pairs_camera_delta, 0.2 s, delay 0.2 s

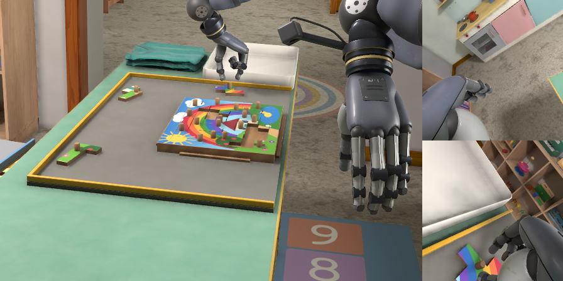R 54 -181 1941, -5 93 36, 93 -9 36, 16, tips 15 25 125, 15 69 125, 6 44 74, -10 40 66, -21 39 60. L 182 52 888, -5 93 37, -2 -37 93, 96, tips 15 12 123, 21 -106 124, 4 -106 125, -13 -107 122, -28 -104 102. Base. Camera 595, 5 -93 -37

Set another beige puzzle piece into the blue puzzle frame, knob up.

R: position x=-1 y=+20 z=+8 grip=-13 thumb thumb_x=+0 thumb_y=+10 thumb_z=+0 index index_x=+1 index_y=-9 index_z=+0 middle middle_x=+0 middle_y=+0 middle_z=+0 ring ring_x=+0 ring_y=+0 ring_z=+0 little little_x=+0 little_y=+0 little_z=-1 | L: position x=+0 y=+0 z=+0
